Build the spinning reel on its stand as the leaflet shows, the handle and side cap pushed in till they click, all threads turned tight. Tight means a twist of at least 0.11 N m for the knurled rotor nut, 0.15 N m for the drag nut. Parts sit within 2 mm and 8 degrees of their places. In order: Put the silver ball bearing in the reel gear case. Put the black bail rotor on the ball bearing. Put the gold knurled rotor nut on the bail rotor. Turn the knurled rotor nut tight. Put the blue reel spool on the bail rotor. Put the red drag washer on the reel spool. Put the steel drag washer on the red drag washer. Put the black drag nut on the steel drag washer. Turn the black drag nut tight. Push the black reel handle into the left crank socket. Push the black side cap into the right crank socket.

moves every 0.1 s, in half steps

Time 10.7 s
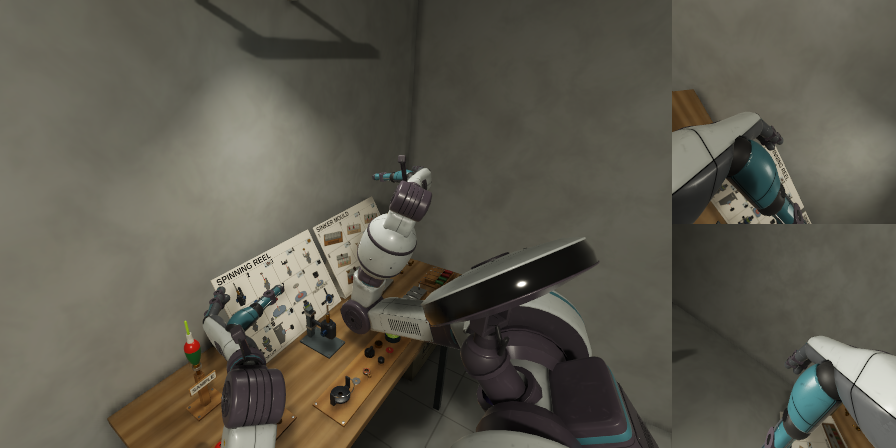C525 R546580508457511590590503543119t521486652i530630654m506630655e519683473 L449614403524488596594477474119t521513652i530370654m506370654e462709277

hold
Ri499500500m500498500
Ri497500500m500476498
Ri494500500m501446482
Ri493500499m502434454
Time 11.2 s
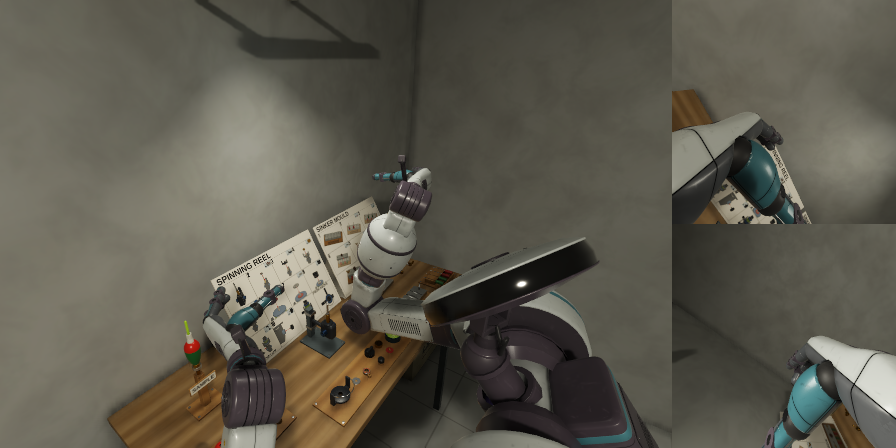C525 R546580508457511590590503543101t521486652i525629653m506587644e519683473 L449614403524488596594477474119t521513652i530370654m506370654e462709277

Rm502453449
Rm502480464
hold
Rm500498492
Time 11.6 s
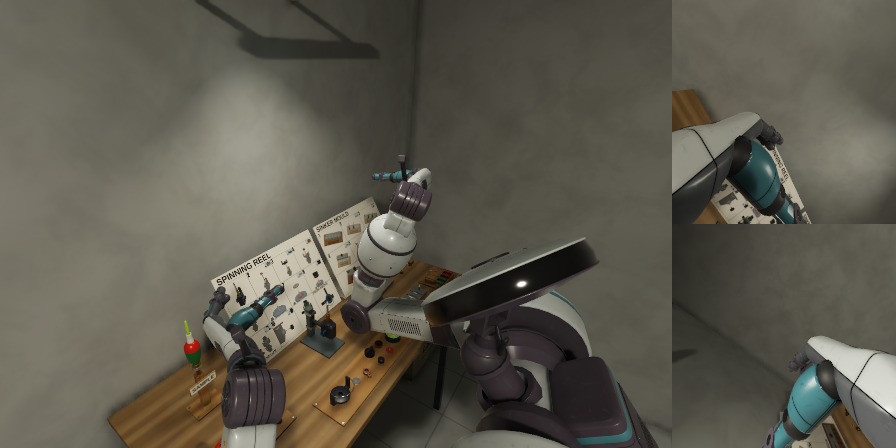C525 R546580508457511590590503543083t521486652i522625654m508554598e519683473 L449614403524488596594477474119t521513652i530370654m506370654e462709277

Ri499499500m500500494
R504494498502500501500t500503501i499496500e493494496 L497498493
R509486496502500504500t500507501i500493500e481484488 L493496481
R520468494506502509500t500510501i500494499e460470474 L482490458500498500500
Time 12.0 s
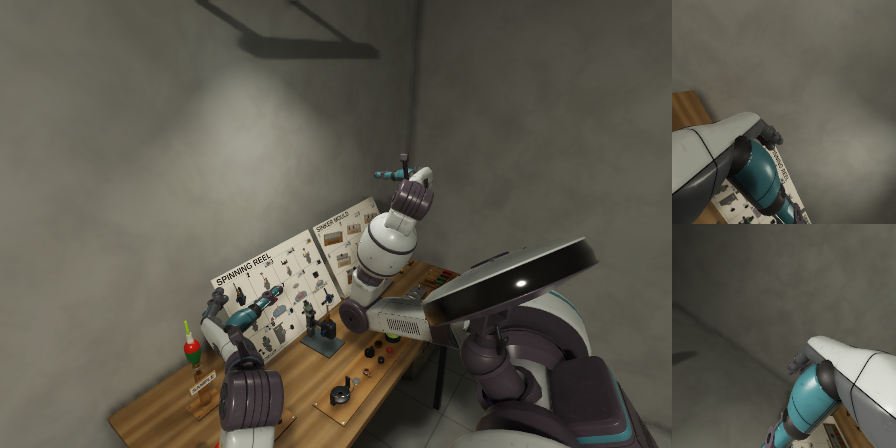C525 R547578508457510590590504543074t522492653i521617656m508554593e517681472 L448614401523488596594477474119t521513652i530370654m506370654e462708275

R533450490511506512500t500511501i500493499e441454458 L473486431500496500500
R540430485517510514500t500510500i500493499e448446469 L466482409500494500500
R545418481524514515500t500510500i500491500e477446499 L462480395500492500500
R499498497500500500500t500511500i500490496 L505502510500500500500
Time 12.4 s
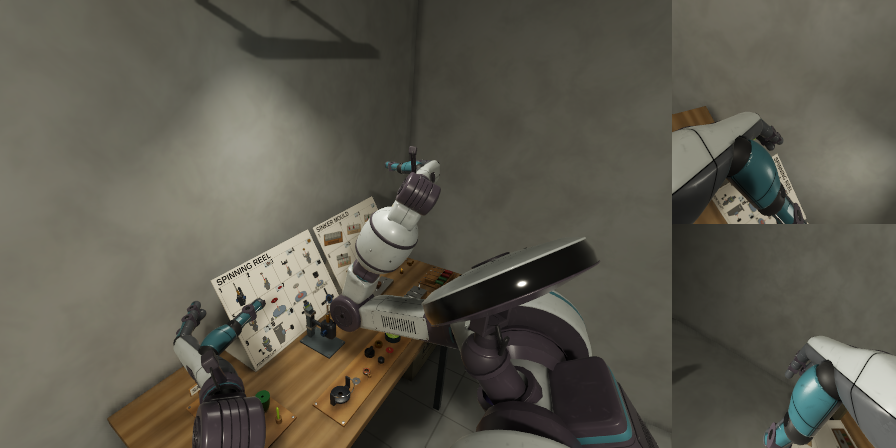C525 R551572507459504591591507541055t522505653i521607654m508554593e510675467 L442610383519488597595477479119t521514652i530370654m506370654e465705260

Rt500509498i501490490
R497502505500500500500t500510492i502490485
Rt502510486i503491485
Rt502510482i502491491
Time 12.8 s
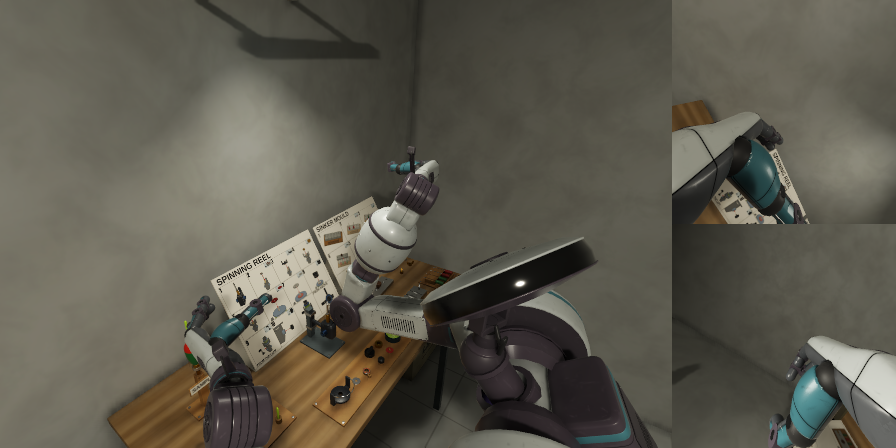C525 R551572507459503591591506541034t523519643i524592637m508554593e510675467 L445612391521488597594476477119t521514652i530370654m506370654e463706266

Rt502507487i502491496
Rt500507493i500497499
Rt500504499i500497500
Rt500502500
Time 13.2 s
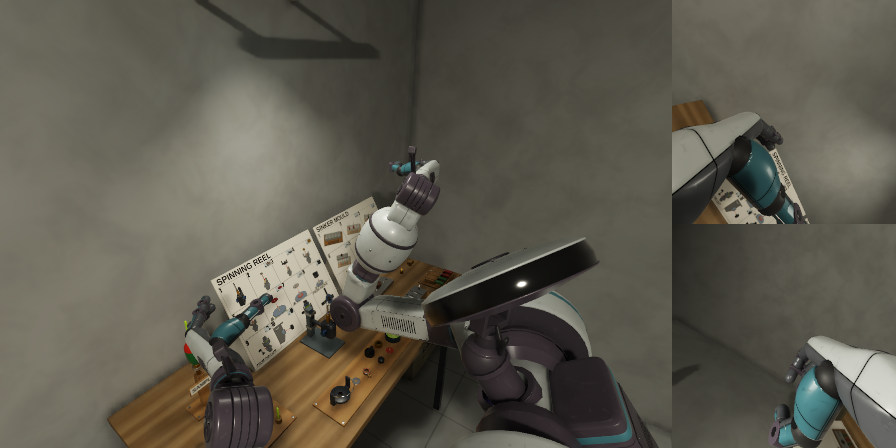C525 R551572507459503591591506541023t524527633i525586635m508554593e510675467 L445612392521488597594476477119t521514652i530370654m506370654e463706266

Rt500501500i500498500
Rt500504500
Rt500502499i500498499
R502498501t501500500i500499500
R504496500502502501500t500502500i500501500
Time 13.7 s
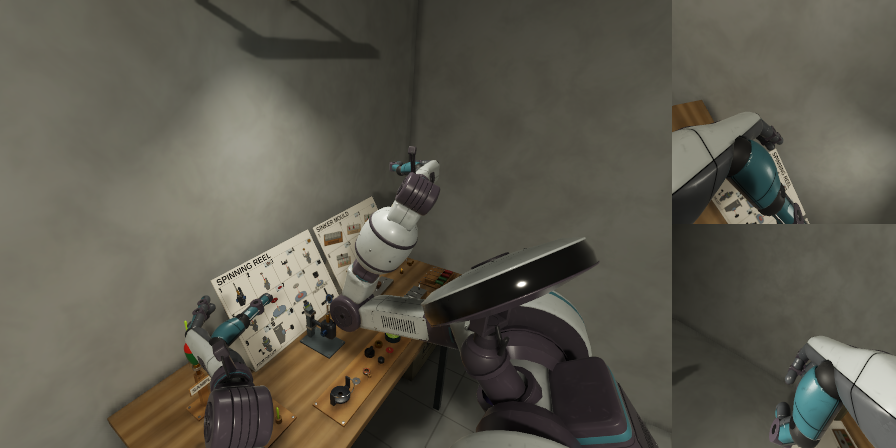C525 R551572507459503591591506541019t524529633i526584635m508554593e510675467 L445612392521488597594476477119t521514652i530370654m506370654e463706266

R506494502503504502500t500504499i500497499m500500499
R508492503505504503500t499500500i500501500m500500499e511506512
R510490504507504504500t500501500m500500501e515506517
R512488503508506505500m500500501e519506519
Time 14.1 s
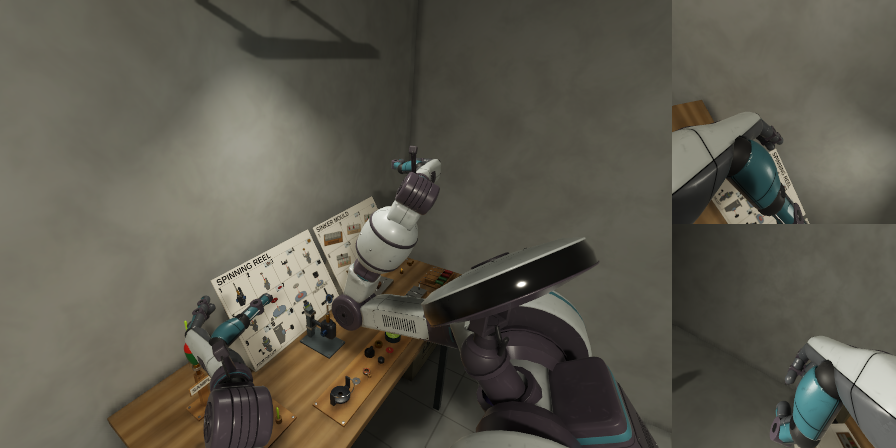C525 R553570508461500592592507539018t524531633i526584635m508554592e512676469 L445612392521488597594476477119t521514652i530370654m506370654e463706266

R512484503510508506500e520506520
R513482501512508508500e525506523
R515480502513508509500e529508526
R518478502513510509500e532508528
